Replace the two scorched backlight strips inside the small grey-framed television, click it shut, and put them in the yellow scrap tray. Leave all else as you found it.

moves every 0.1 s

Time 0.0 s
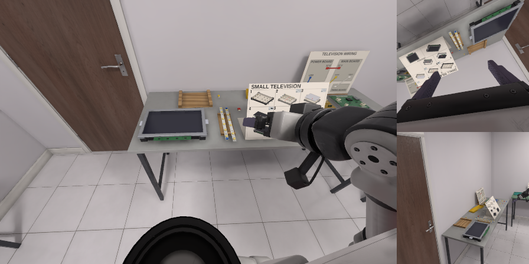C546 R542564322492563577402483504110e579606249

hold
B503499500
B512496500
B524491500
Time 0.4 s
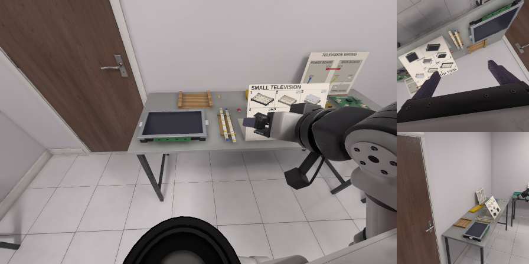C546 R542563322492563577402483504110e579606248

B536487499
B547483499
B555480499
B561478499
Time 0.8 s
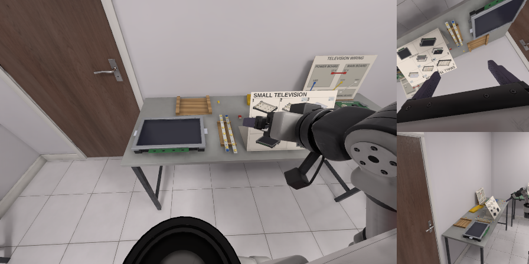C546 R542564322492563577402483504110e579606246

B564477499
B566476499
B564477499
B560478499
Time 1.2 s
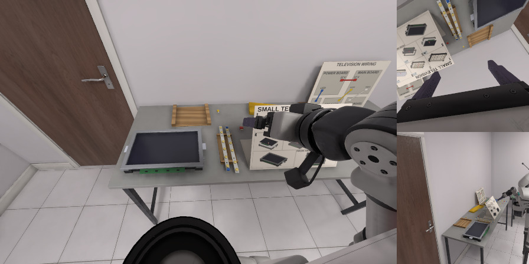C546 R542564322492563577402483504110e579606245

B553481500
B544484500
B534488500
B522492499
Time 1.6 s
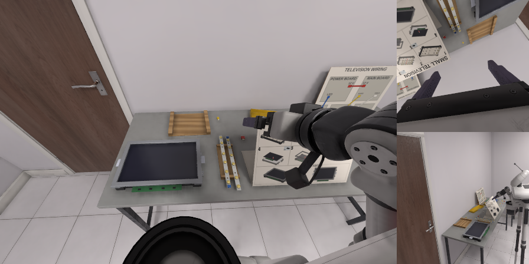C546 R542564322492563577402483504110e579606247

B511496500
hold
hold
hold
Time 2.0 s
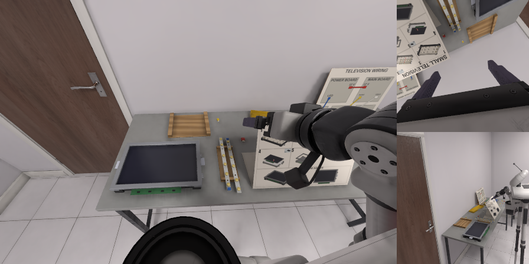C546 R542564322492563577402483504110e579606249

hold
hold
R492500509497503501460e505479494
R482499520493507503460e511454490
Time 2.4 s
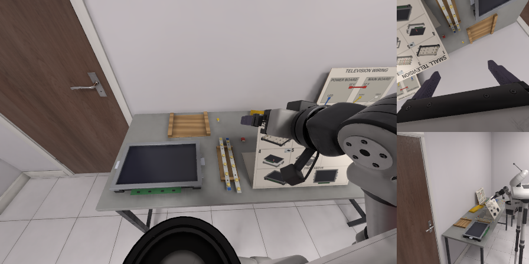C546 R540564324494565575402482507110e580604248

R471499531488511505460e513430503
R464500538486514506500e509424529
R459500544484516507460e501425551
R456500546484517507460e490427562
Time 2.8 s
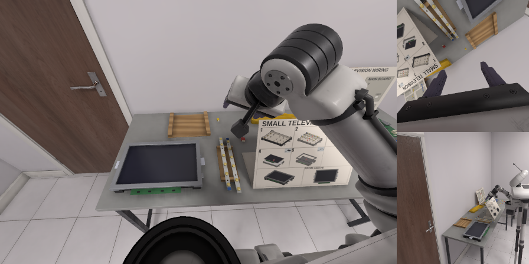C546 R526563340501579561408477530072e583575257

R452504542483519508461e480422555
R449510537483520508500e472429552
R449517526484521508500e469448550
R450523515485521508500
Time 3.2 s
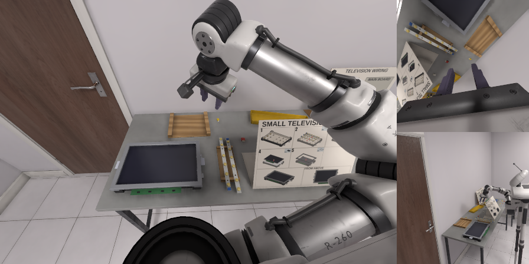C546 R506568354505592540423479560040e574548279

R455529502487520507500e476488544
R460532493490518506500
R465535486492516505500
R468537481493515504500
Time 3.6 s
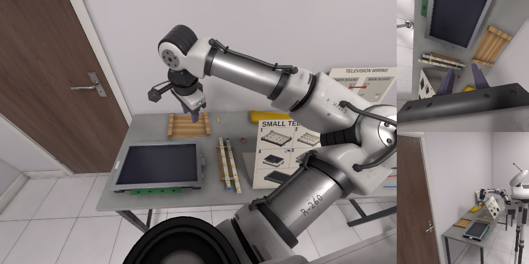C546 R491582351506597525442483580040e565545294

R470537477494514503500e490498515
R472537475495513503500e490498513
R473537475495513503500
R473537475494513504500e490518525
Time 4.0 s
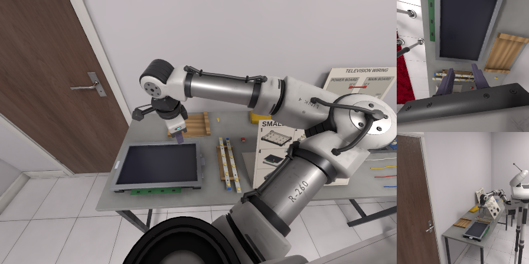C546 R479597341506598517459487590040e561544301

R473537475494513504500e488523528
R473537475495513503500e487516525
R473537475495513503500e483508522
R473536474495514503500
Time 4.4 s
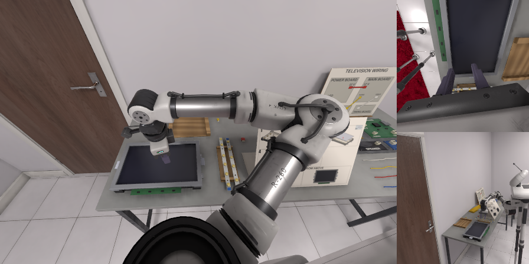C546 R468612331504600508477493597040e555551311

R473537475494514503500
R473536476495513503500
R477530479495511503500
R483522484497508502500e486508514
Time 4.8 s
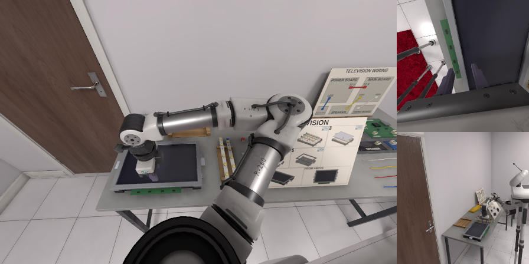C546 R458626322501600501494499600040e547556320

R491512491498505502500e492503506
hold
R499500499
R500500500
hold
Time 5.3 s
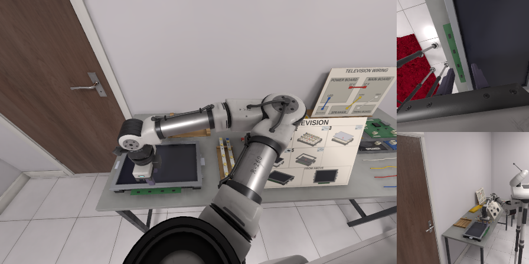C546 R456628321500600500497500600040e545557322

R500504501
R499513501
R499523500
R498529500
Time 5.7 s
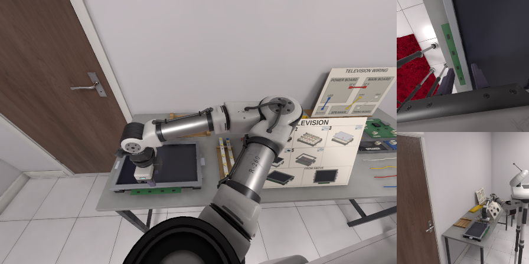C546 R456633321500600500497500600040e545559323

R498529500
R498527501e495510506
R499522501e494509505
R499515500e497506503
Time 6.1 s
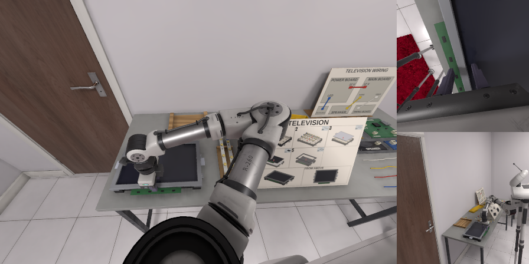C546 R455644321500600500497500600040e543564326

R500509500
hold
hold
R500500500500500500460
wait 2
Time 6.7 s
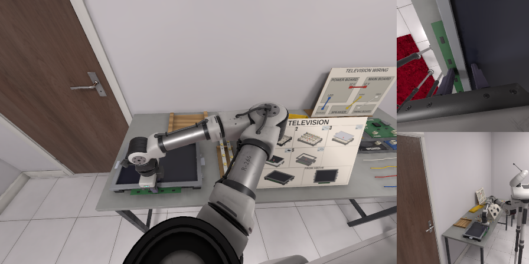C546 R455646321500600500497500600040e542565326

hold
hold
hold
hold
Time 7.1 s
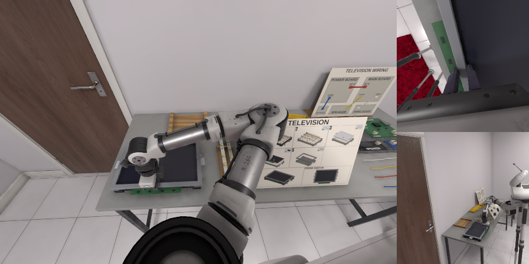C546 R455646321500600500497500600019e542565326

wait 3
R500497501
R500493501
R500487502
R500482501
R500476501
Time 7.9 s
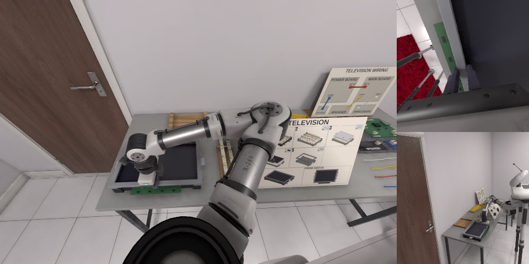C546 R455641322500600500497500600019e543563325

R498470502
R488474515e491486503
R478485529
R467497543
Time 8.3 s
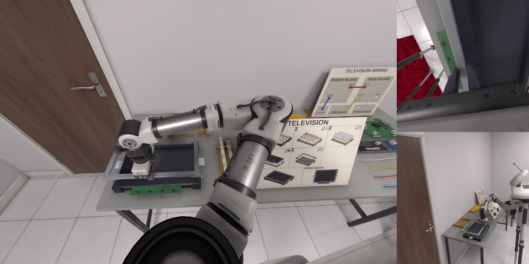C546 R451632327500600499497501600019e540559327

R461504550e460509523
R459507553e456508522
R458507554502500500500e454509520
R458507555e455510517
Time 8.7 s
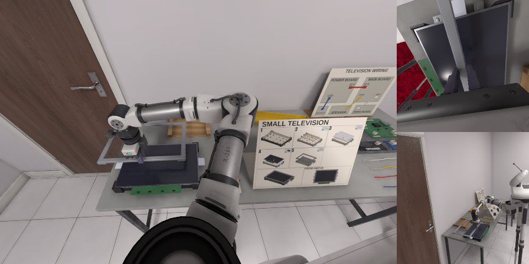C546 R435634348500600499497501600019e523563336

R458507555e452511515
R459507555e452512512
R459506554e447513510
R459506553e446512506
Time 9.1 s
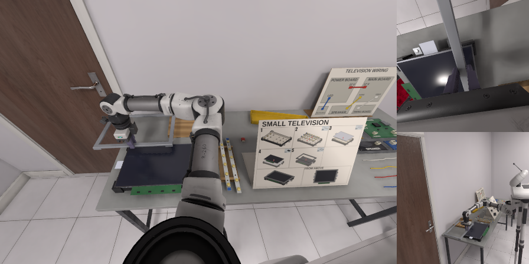C546 R419637370500600498497502600019e503568341

R461508551502500500500e443514503
R470514540502500499500e451515500
R480519527502500498500e462513498
R490523514502500498500
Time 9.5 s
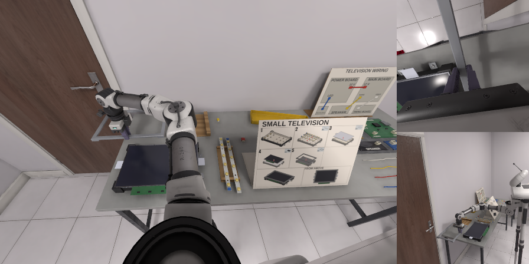C546 R407642386502600498496502600019e483574341

R497521505502500498500
R500514501502500498500
hold
R500500500
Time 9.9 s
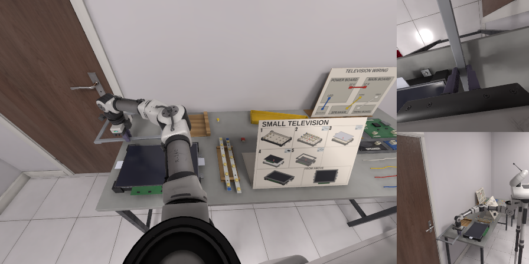C546 R406648387504600500496500600019e479577341

hold
hold
R500508500
R500516500
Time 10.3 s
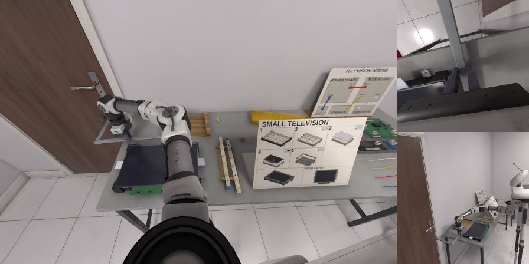C546 R406650387504600500496500600019e479578341

R500519500
R500514500
R500507500
hold
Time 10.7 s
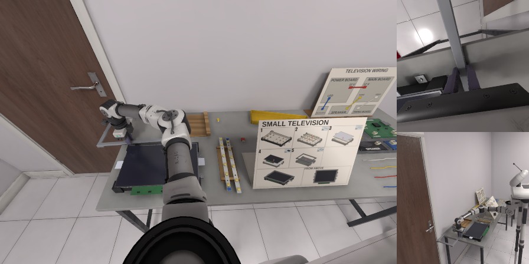C546 R406655387504600500496500600019e479581341

hold
hold
R500499500500500500517
hold
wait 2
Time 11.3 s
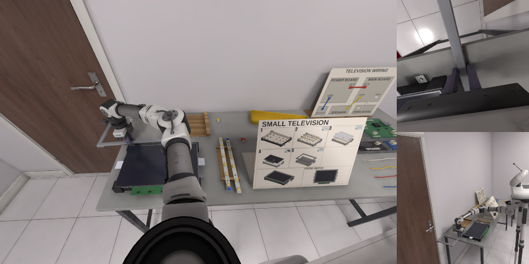C546 R406655387504600500496500600029e479581341

hold
hold
R500493500
R499480500
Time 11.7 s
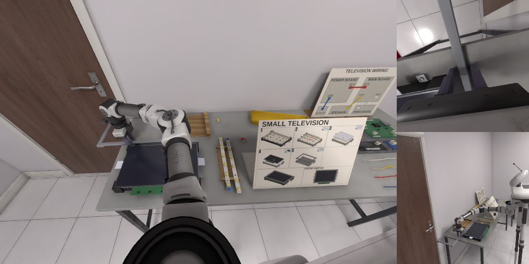C546 R406653387504600500496500600036e479581341

R499471500e501483500
R499470500e500482500
R499477500e499487500
R499489500e501495499
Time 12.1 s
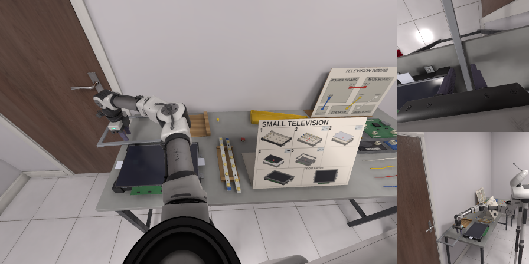C546 R405643387504600500496500600036e479575341

hold
hold
hold
B499500500
B493496500
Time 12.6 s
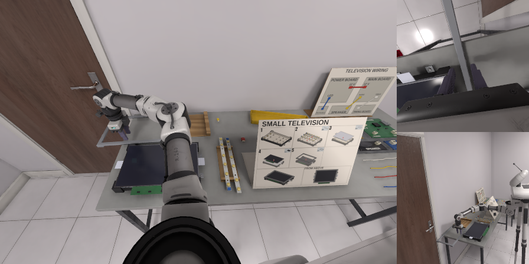C546 R405642387504600500496500600036e479574341

B483489500
B470480500
B459473500
B451468500
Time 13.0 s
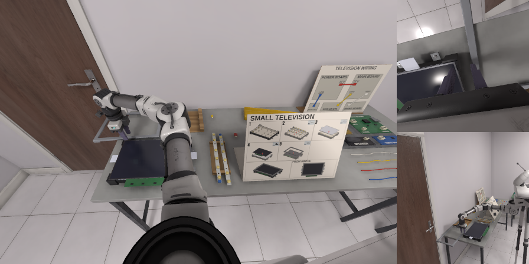C546 R405642387504600500496500600036e477574343

B447465500
B446464500
B449466500
B455470500
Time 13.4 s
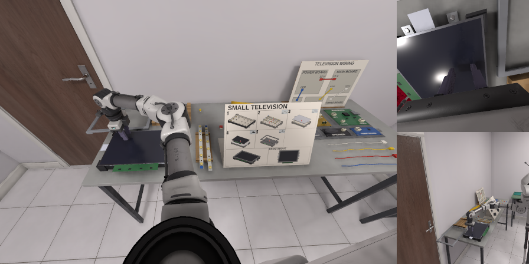C546 R405642387504600500496500600036e477574343

B463476500
B474483500
B487491500
hold
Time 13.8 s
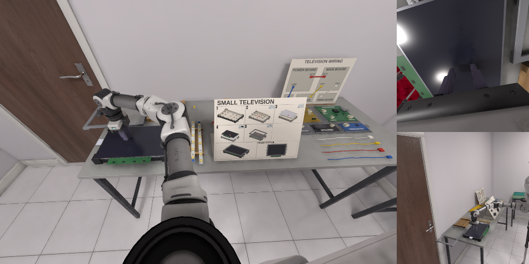C546 R405642387504600500496500600036e479574342

hold
hold
hold
hold
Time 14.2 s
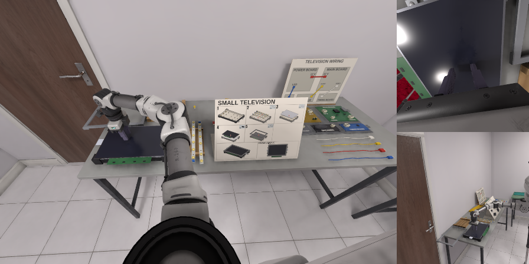C546 R405642387504600500496500600036e479574341

hold
R504497491508500501530
R508493480517500501500
R513489470525499502500
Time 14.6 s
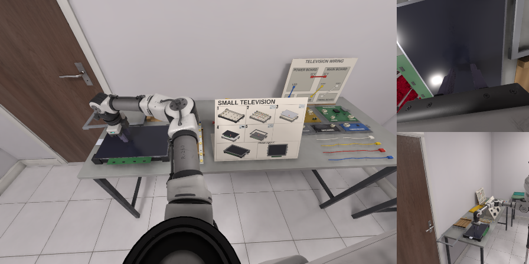C546 R407640382503599516496485599036e486571342

R514488465528499502500e535464496
R515487461530499503500
R515486459531499502500
R516485458531499502500
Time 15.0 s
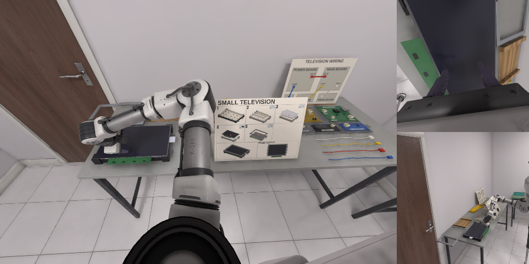C546 R413635367501583556496444583066e497557339

R515484459531499502500e492492498
R515483459531499502500e482500500
R515483458532499502500e468501500
R515481457532500502500e451496496
